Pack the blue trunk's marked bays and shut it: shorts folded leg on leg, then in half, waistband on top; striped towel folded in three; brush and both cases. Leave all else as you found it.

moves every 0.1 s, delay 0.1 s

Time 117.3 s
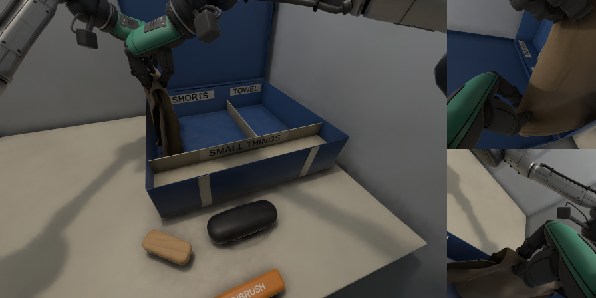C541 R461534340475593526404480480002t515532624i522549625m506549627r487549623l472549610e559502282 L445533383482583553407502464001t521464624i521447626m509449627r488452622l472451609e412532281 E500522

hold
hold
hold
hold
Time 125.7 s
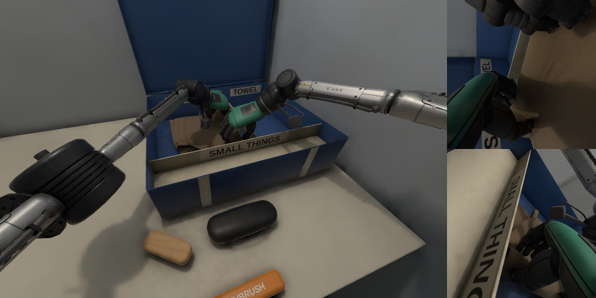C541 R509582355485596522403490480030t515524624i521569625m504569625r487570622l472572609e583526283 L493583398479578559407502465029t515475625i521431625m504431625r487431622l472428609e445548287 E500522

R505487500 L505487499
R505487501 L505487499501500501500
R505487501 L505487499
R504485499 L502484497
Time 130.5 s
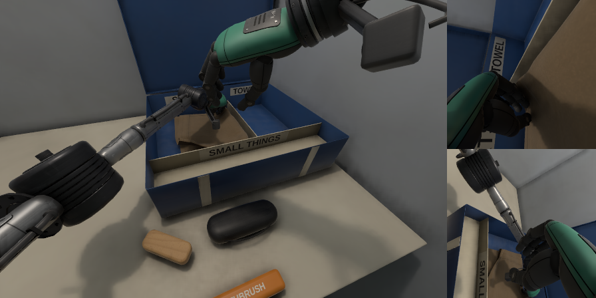C541 R502530316487592538403480514029t515525624i521569625m504569625r487570622l472572609e604493252 L492584403480579558420521444008t515465624i521443625m504441625r487441622l472439609e446548287 E500522

R497498491500502501500 L511501504
R497498491501501501500 L511502503
R497498491 L510501503
R498498493501501501500e502501498 L509501502501499500500e528487496
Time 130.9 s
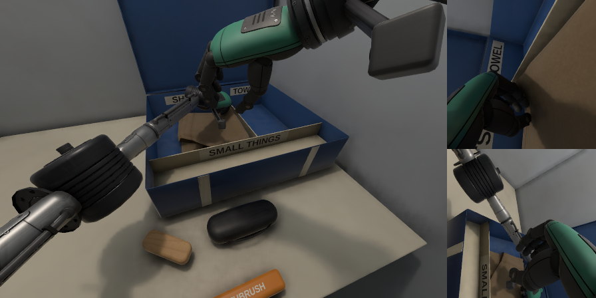C541 R501530312486591539404478516029t515525624i521569625m504569625r487570622l472572609e605493251 L497585404480579558420521444008t515465624i521442625m504441625r487441622l472439609e455545286 E500522

R499499495 Li500498501e517492497
L502501500t500500501i500497501
hold
hold
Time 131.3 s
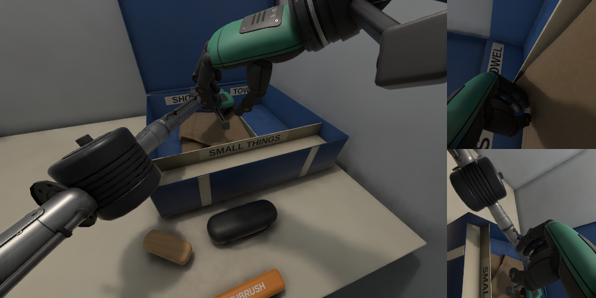C541 R501529310486591540404477517029t515525624i521569625m504569625r487570622l472572609e606493251 L499585405479579558421521443008t515465624i521443625m504441625r487441622l472439609e463541285 E500522

Li500496501
Lt501500500
hold
R501499501 Li500496501
hold
Lt501500499i500495501
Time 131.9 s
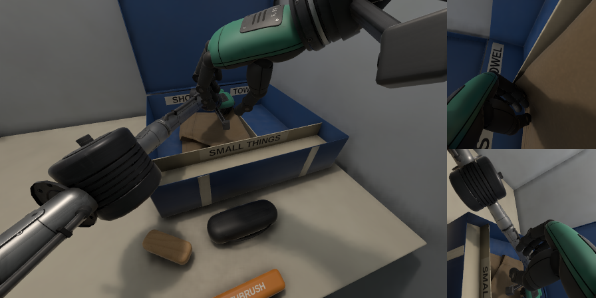C541 R501529310486591540404477517029t515525624i521569625m504569625r487570622l472572609e606494251 L499585405479579558421521443008t515465625i521442625m504441625r487441622l472439609e463541285 E500522

R500500500
hold
hold
L500494500i501496502e489502502
L499488498t501498499i500499500m500501499r500504500l500504500e474503505
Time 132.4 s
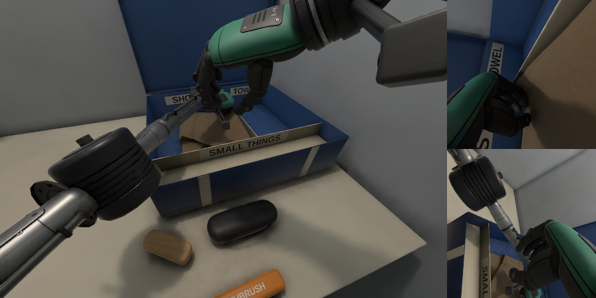C541 R501529310486591540404477517029t515525624i521569625m504569625r487570622l472572609e606494251 L499585405479579558421521443008t515465624i521442625m504441625r487441622l472439609e463541285 E500522

L498485496t501494498i500503499m500502499r500505500l500505500e469502505
L496485494i500504498m500502499r500505500e472500505
L496484495t500494499i500504499m500502500
L495483495499500500500t500495499i500503499m500502500l500501500
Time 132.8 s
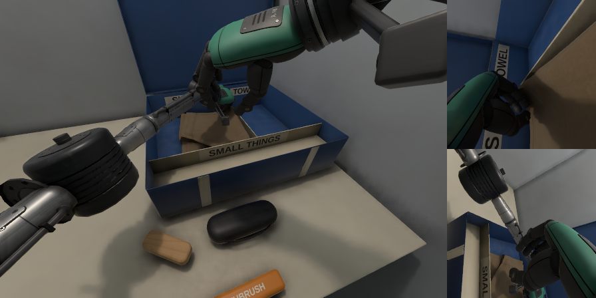C541 R501529310486591540404477517029t515525624i521569625m504569625r487570622l472572609e606494251 L498580404479579558421521443002t516460622i521443624m504443624r487446622l472444610e452542287 E500522

L490476489498499498500
L483469482498497496500t499507503i500497502m500497501r500494500l500495500
L478465479498495496500m500497501
L478464478498495496500i500497501
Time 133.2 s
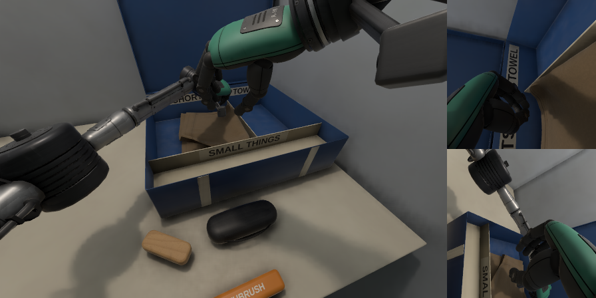C541 R501529310486591540404477517029t515525624i521569625m504569625r487570622l472572609e606494250 L494570399480580557422522441000t515458623i521444625m504444625r487446622l472443610e439541287 E500522

L479464478497495496500
L479464479497495495500t500501500
L478464479497495495500
L479467480497495496500
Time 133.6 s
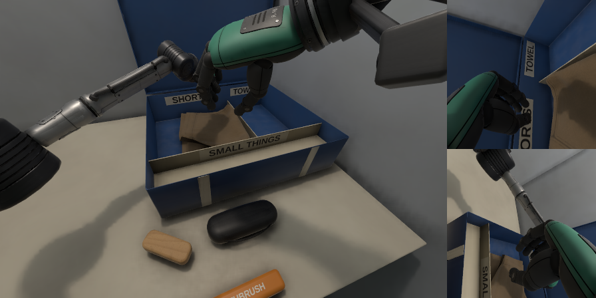C541 R501529310486591540404477517029t515525624i521569625m504569625r487570622l472572609e606494251 L485556391481583553428525435008t515464625i521441626m504442625r487441622l472439610e424537285 E500522

L487479487
L496491495499499499500
hold
hold
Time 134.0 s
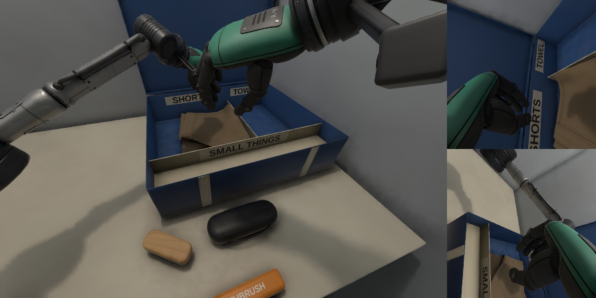C541 R501529310486591540404477517029t515525624i521569625m504569625r487570622l472572609e606494251 L480547385482585550432526431008t515465625i521441626m504442625r487441622l472439610e418535283 E500522

L500511504499505502500t500502500i500498500m500498500r500498500l500498500
L500522507498509505500t500508500i500493500m500492500r500493500l501493500
L500529508497511506500t500511500i500489500m500489500r500491500l500489500
L501528508497512506500r500491500l500492500
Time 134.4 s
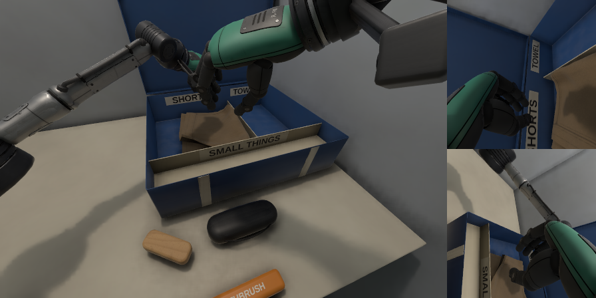C541 R501529310486591540404477517029t515525624i521569625m504569625r487570622l472572609e606494251 L480552387483585550427523435014t515467625i521439626m504439625r487438622l472436610e419536284 E500522

L501528508497512506500l500495500
L501528508497512506500
L501528508497512506500
L501528509497512506500
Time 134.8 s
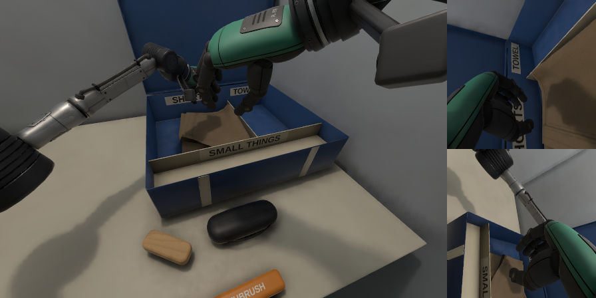C541 R501529310486591540404477517029t515525624i521569625m504569625r487570622l472572609e606494251 L480564390483586548416513448030t515476625i521430626m504430625r487429622l472428610e424539285 E500522

L501528509497511506500
L501526508497510506500
L501521505499507504500
L501515502
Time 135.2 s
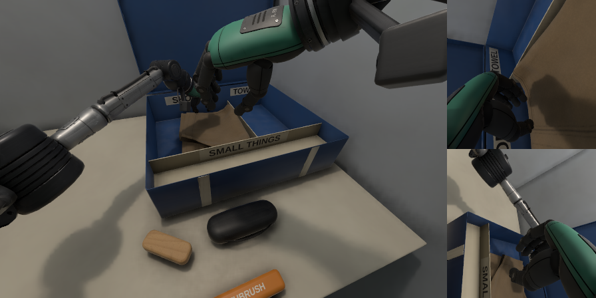C541 R501529310486591540404477517029t515525624i521569625m504569625r487570622l472572609e606494250 L480576394483587547408503461031t515476625i521430626m504430625r487429622l472428610e433541287 E500522

L500512500
L500511501
L501511501
L501512501
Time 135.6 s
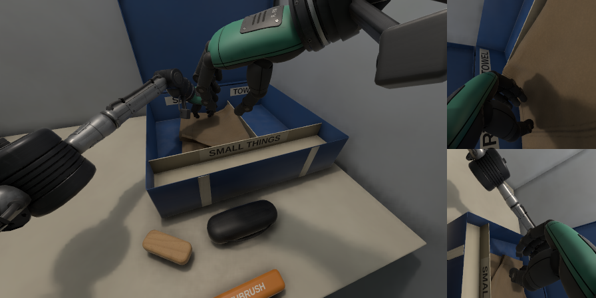C541 R501529310486591540404477517029t515525624i521569625m504569625r487570622l472572609e606494251 L481582394483587547407502464031t515476625i521430626m504430625r487429622l472428610e436543287 E500522

L500512500
L500511500
L500507500
hold
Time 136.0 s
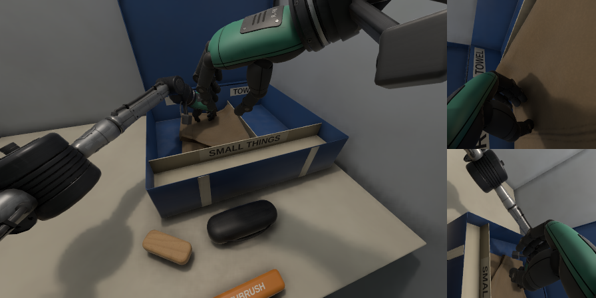C541 R501529310486591540404477517029t515525624i521569625m504569625r487570622l472572609e606494251 L481586395484586548407502464031t514476625i521431625m504430625r487429622l472428610e437545287 E500522

Li501499500
Lt501500500
hold
L496505498t502500500i501498501
L493505496t502500499
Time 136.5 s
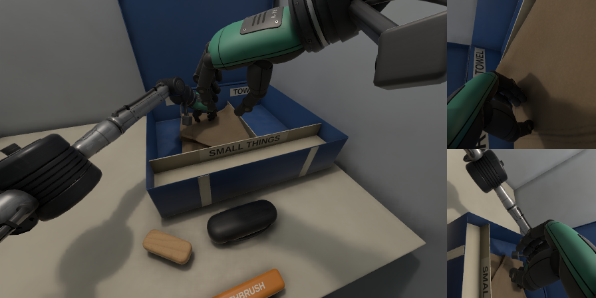C541 R501529310486591540404477517029t515525624i521569625m504569625r487570622l472572609e606494251 L481586395484586548407503464031t514477625i520431625m504430625r487429622l472428610e437545287 E500522

L490505495
L489505494
L489505494i502501500
L490505494t501502501i502502500
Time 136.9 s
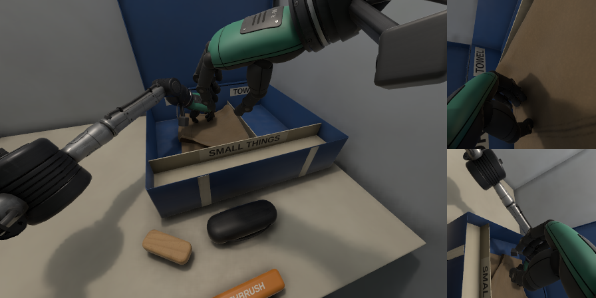C541 R501529310486591540404477517029t515525624i521569625m504569625r487570622l472572609e606494251 L479586393484586548407503464031t515475623i521428626m504430625r487429622l472428610e432547286 E500522

L489505494e486500498
L489506494t501503501i501503500
L489506494i501504500
L489506494t500503501
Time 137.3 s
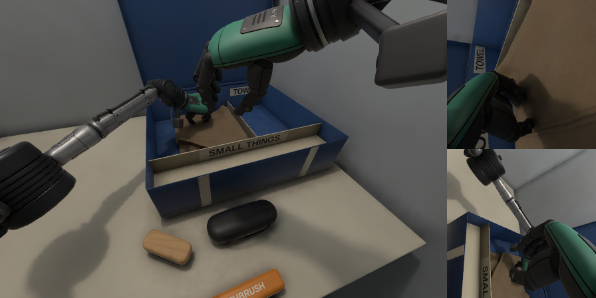C541 R501529310486591540404477517029t515525624i521569625m504569625r487570622l472572609e606494251 L475585391484586548407503464031t516475624i521428626m504430625r487429622l472428610e426547285 E500522

L489506495498500501500i501504499
L489506495
L489506494t499502500
L489505494t499502500i500502500
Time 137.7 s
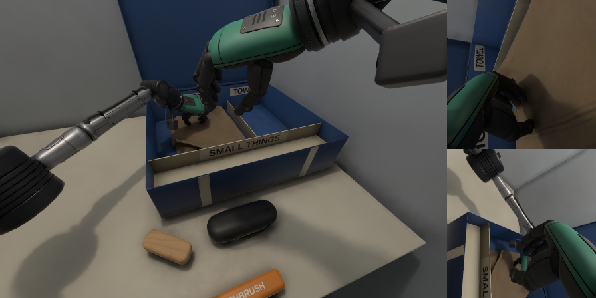C541 R501529310486591540404477517029t515525624i521569625m504569625r487570622l472572609e606494251 L472586389484586548407503464031t516477625i521431625m504430625r487429622l472428610e422548283 E500522

L489505494
L490505494
L493505496
L496504499
